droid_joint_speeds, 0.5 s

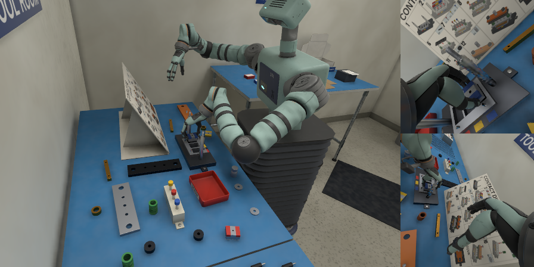R joints 67 66 -29 115 115 -94 38, 491 -168 241, 0 0 -100, 64 77 0, 81, tips 13 -10 103, 18 89 104, 3 90 105. L joints 62 36 -59 122 78 -134 138, 453 62 59, -1 -1 -100, -99 -15 1, 34, tips 12 -13 104, 17 -59 105, 3 -60 105. Torso joints 204. Base. Camera 629 914 619, -21 -82 -53, -98 20 7

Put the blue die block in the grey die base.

[0.00, 0.00, 0.00, 0.00, 0.00, 0.00, 0.00, 0.00, 0.000, 0.000, 0.000, 0.000, 0.000, 0.000, 0.000, 0.000, 0.000, -0.02, 0.00, -0.01, -0.01, -0.05, 0.03, -0.03, 0.57, -0.004, 0.058, 0.014, 0.000, -0.039, 0.013, -0.001, -0.021, 0.006, 0.000, 0.000, 0.000, 0.000]
